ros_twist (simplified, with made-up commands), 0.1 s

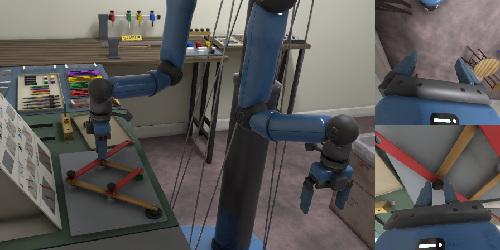R 429 -119 868, 0 0 -100, 26 97 0, 30. L 80 498 938, 0 0 -100, -94 34 0, 94. Base. Camera 925 1015 1604, -53 -72 -45, -82 56 7

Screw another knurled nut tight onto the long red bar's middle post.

right_twist: {linear: {x: 0.001, y: 0.000, z: -0.006}, angular: {x: 0.00, y: 0.00, z: -1.99}}
right_gripper: {position: 0.013}
left_twist: {linear: {x: 0.000, y: 0.000, z: 0.000}, angular: {x: 0.00, y: 0.00, z: 0.00}}
left_gripper: {position: 0.094}
cmd_vel: {linear: {x: 0.000, y: 0.000}, angular: {z: 0.00}}
